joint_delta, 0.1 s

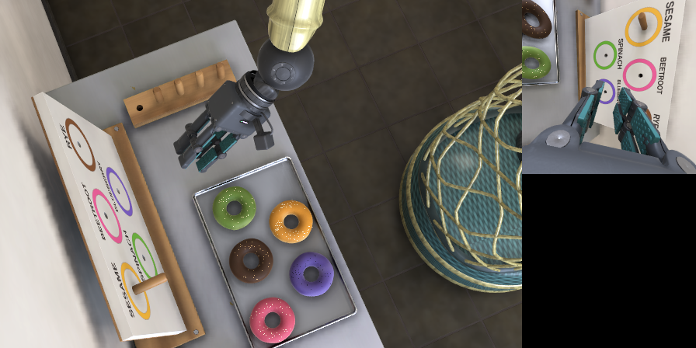R joints 130 25 27 115 22 31 -124, 840 -123 256, 75 22 -62, 66 -21 72, 28. Torso joints 773. Camera 843 234 1428, -8 -24 -97, -95 32 0

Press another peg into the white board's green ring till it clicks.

R498518492486547487534500
